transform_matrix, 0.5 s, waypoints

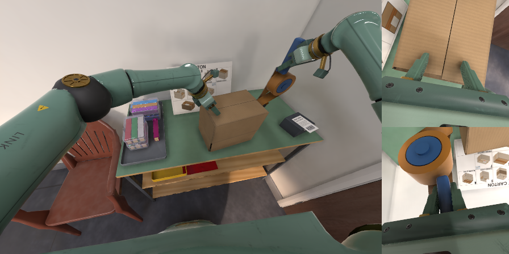R 623 -472 377, 64 8 -76, -19 98 -6, 22. L 556 -167 241, 12 -57 -81, -98 -21 0, 65. Base. Head -7 50. Camera 128 -9 630, 64 -8 -77, -12 -99 0
right matrix: -0.742 -0.186 0.644 0.623 -0.180 0.981 0.076 -0.472 -0.645 -0.060 -0.762 0.377; gripper: 0.022
left matrix: 0.168 -0.978 0.122 0.556 -0.795 -0.207 -0.570 -0.167 0.583 -0.002 -0.813 0.241; gripper: 0.065
base: 0.000 0.000 0.000
head: -0.121 0.872

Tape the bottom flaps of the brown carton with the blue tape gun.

right matrix: -0.746 -0.191 0.637 0.619 -0.187 0.979 0.074 -0.442 -0.638 -0.064 -0.767 0.366; gripper: 0.000
left matrix: 0.168 -0.979 0.119 0.555 -0.801 -0.206 -0.562 -0.167 0.574 -0.002 -0.819 0.235; gripper: 0.066
head: -0.118 0.872
